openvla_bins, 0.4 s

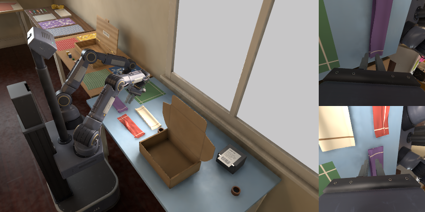R -225 -31 1649, -52 82 24, -65 -19 -74, 20. L -330 -131 1767, -51 82 24, -65 -19 -74, 20. Base. Camera 1070, 3 -78 -63

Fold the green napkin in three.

135 120 127 138 137 117 46 135 120 127 138 137 117 46 128 128 128
